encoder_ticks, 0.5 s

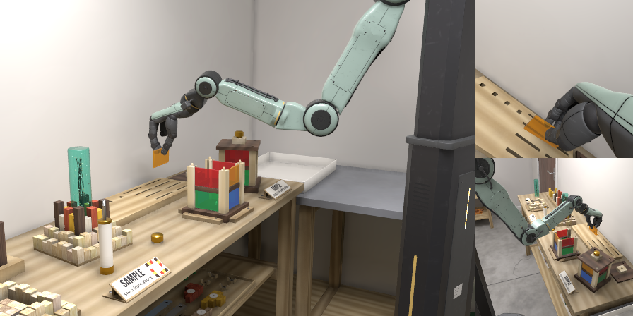R joints -40 20 91 -14 -67 18, 608 408 153, 15 6 -99, 91 37 17, 1, tips 19 46 149, 31 65 150, 8 66 149, -13 51 68. Torso joints 804. Base. Camera -707 1273 467, 73 -65 -21, -67 -74 1
1589,2281,3084,1887,1284,2255,1,19,46,149,31,65,150,8,66,149,-13,51,68,804,0,0,2048

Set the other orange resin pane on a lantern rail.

1538,2187,3344,1874,1094,2248,0,21,64,142,29,55,146,7,59,146,-13,52,68,804,0,0,2048
